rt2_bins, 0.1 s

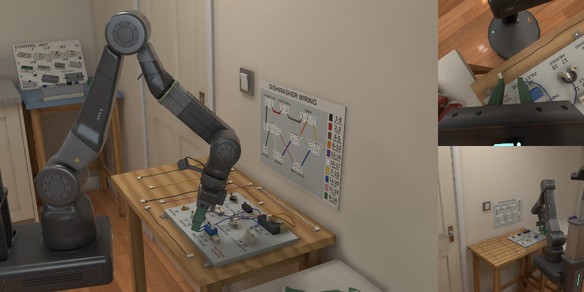R 397 -133 83, -34 8 -94, 22 98 0, 26. Base. Camera 215 -1306 723, 19 92 -34, 98 -21 -1

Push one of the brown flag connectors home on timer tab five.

0 126 126 127 130 132 101 195 128 128 128
